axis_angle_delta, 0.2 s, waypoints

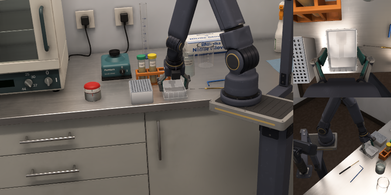R 429 -60 24, 29 -30 -91, -71 -70 0, 83. Camera -578 1256 749, 60 -69 -42, -77 -64 -6

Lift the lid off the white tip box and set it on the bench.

position: 0.0 0.0 0.0; gripper: 9.5
